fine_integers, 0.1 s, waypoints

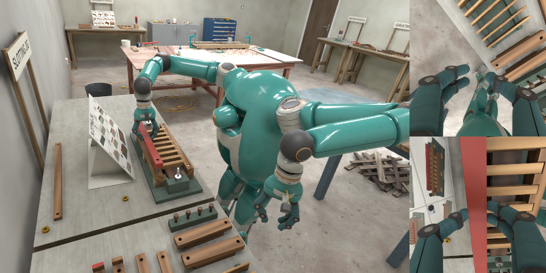R 447 -161 145, -2 0 -100, -100 0 2, 23, tips 0 -21 145, 12 19 147, -12 19 146. L 259 469 213, 0 0 -100, 76 -65 0, 25, tips 0 22 146, 12 -21 147, -12 -21 146. Base. Camera 653 785 721, -40 -76 -51, -90 42 8
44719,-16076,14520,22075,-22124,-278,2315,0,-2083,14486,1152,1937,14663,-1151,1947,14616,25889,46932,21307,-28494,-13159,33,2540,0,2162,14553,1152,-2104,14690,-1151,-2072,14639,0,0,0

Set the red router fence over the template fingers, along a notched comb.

44662,-15961,13518,21929,-22207,-285,946,0,139,13535,1151,60,13978,-1151,327,14035,25875,46953,21320,-28533,-13090,9,2534,0,2059,14454,1151,-2094,14696,-1151,-2025,14629,10,20,-3
